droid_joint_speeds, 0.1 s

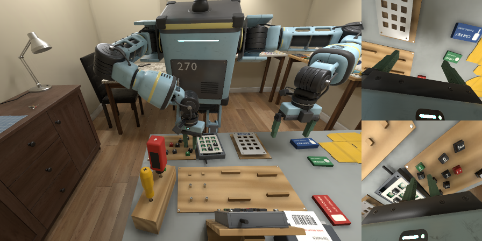R joints 105 10 -118 105 80 -63 -69, 356 -5 34, 0 2 -100, -22 -97 -1, 28. L joints 125 79 -124 128 82 -74 59, 345 370 127, 1 -1 -100, -17 99 -1, 110. Torso joints 476. Base. Camera 901 62 510, -83 -16 -53, -17 98 -3

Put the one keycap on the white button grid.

[-0.02, -0.01, -0.01, -0.01, -0.02, 0.01, -0.01, 0.79, 0.00, 0.00, 0.00, 0.00, 0.00, 0.00, 0.00, 0.00, 0.000, 0.000, 0.000, 0.00]
